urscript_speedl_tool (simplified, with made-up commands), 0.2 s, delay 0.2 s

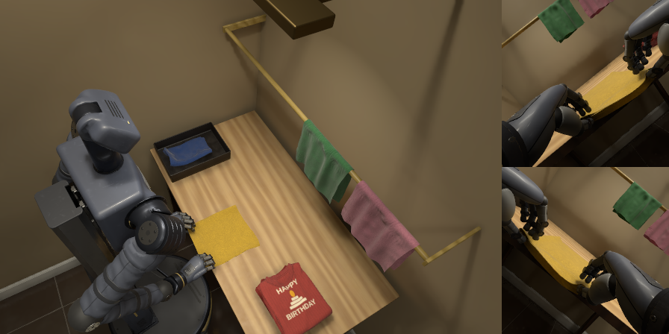R -120 1429 569, 44 80 40, 59 -60 55, 12, tips 16 33 124, 21 61 125, 4 60 125, -13 60 121, -28 61 109. L -196 1427 708, 58 80 16, -77 60 -21, 11, tips 15 -34 124, 21 -60 125, 4 -60 125, -12 -58 122, -28 -61 110. Base. Camera 2248, 3 81 59, 100 -4 0

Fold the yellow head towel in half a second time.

right: speedl(in_tool([0.005, -0.013, 0.002, 0.00, 0.00, 0.00]), a=5)
right: rq_move(188)
right: set_thumb([0.001, -0.014, 0.000])
right: set_index([0.000, 0.010, -0.002])
right: set_middle([0.000, 0.015, -0.001])
right: set_ring([0.000, 0.015, 0.000])
right: set_little([0.000, 0.016, 0.000])
left: speedl(in_tool([0.002, 0.011, 0.001, 0.00, 0.00, 0.00]), a=5)
left: rq_move(192)
left: set_thumb([0.001, 0.017, 0.000])
left: set_index([0.000, -0.020, 0.000])
left: set_middle([-0.001, -0.020, 0.001])
left: set_ring([-0.001, -0.019, 0.000])
left: set_little([0.000, -0.015, -0.003])
set_base([0.000, 0.000, 0.00])
